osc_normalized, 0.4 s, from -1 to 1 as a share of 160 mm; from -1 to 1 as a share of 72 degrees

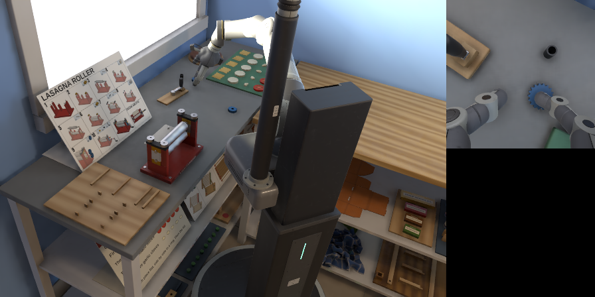R 838 15 892, 19 36 -91, 90 -43 2, 38, tips 0 -31 176, 30 125 157, 0 30 178, -30 123 158. Base. Camera -829 659 1870, 71 -35 -62, -39 -92 8

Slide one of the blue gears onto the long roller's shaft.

[-0.136, 0.097, -0.001, 0.000, 0.000, 0.000, 0.53, 0.000, 0.000, 0.000, 0.000, 0.000, 0.000, 0.000, -0.006, -0.001, 0.000, 0.000, 0.000, 0.000, 0.000, 0.000]
